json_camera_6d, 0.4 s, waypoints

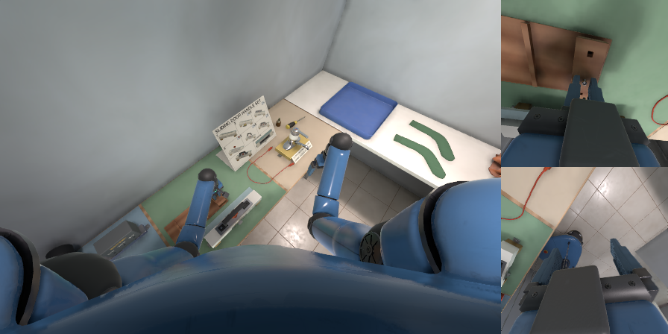R 341 22 823, 0 52 86, 100 -8 5, 94. L -189 158 925, 0 52 86, 70 -61 37, 19. Base. Camera 1684, 0 -52 -86
{"right": {"position": [0.341, 0.022, 0.823], "rotation": [-0.099, -0.852, 0.514, 0.995, -0.085, 0.051], "gripper": 0.094}, "left": {"position": [-0.189, 0.158, 0.925], "rotation": [-0.716, -0.599, 0.360, 0.699, -0.612, 0.371], "gripper": 0.019}, "base": [0.000, 0.000, 0.000]}

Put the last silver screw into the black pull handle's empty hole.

{"right": {"position": [0.342, 0.022, 0.823], "rotation": [-0.099, -0.852, 0.514, 0.995, -0.085, 0.051], "gripper": 0.094}, "left": {"position": [-0.189, 0.158, 0.925], "rotation": [-0.716, -0.599, 0.360, 0.699, -0.612, 0.371], "gripper": 0.000}, "base": [0.000, 0.000, 0.000]}
